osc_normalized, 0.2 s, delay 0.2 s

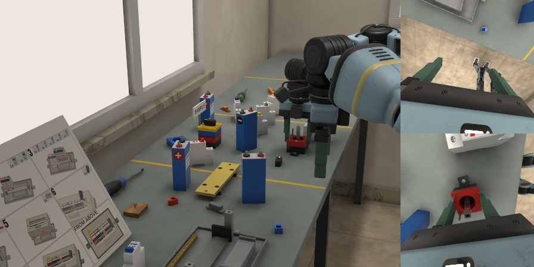R 555 -125 899, 0 0 -100, -100 0 0, 55. L 391 410 1060, 0 1 -100, 11 -99 -1, 110. Base. Camera 229 1408 1470, 37 -87 -34, -92 -38 -2

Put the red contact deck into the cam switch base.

[0.000, 0.000, -0.009, 0.000, 0.000, 0.000, 0.18, 0.000, 0.000, 0.000, 0.000, 0.000, 0.000, -1.00, 0.000, 0.000, 0.000]
